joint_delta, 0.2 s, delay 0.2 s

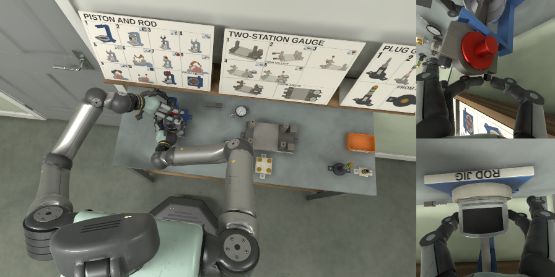R joints 64 5 -121 88 -5 -82 36, 561 60 56, 87 0 -50, 0 100 0, 77, tips 0 -52 145, 23 78 145, 0 43 145, -23 77 145. L joints 35 30 -29 103 -71 -27 -22, 599 53 218, 40 -61 -69, 79 61 -9, 10, tips 0 17 129, 23 -85 142, 0 -11 131, -23 -79 145. Torso joints 848. Base. Camera 156 -157 1307, 27 3 -96, 12 -99 0

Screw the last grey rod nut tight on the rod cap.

R500500500501500499500485t500515499i500501500m500480497r500501500 L500500500500501499500507t500501500i500494496m500495500r500491495 B500500500
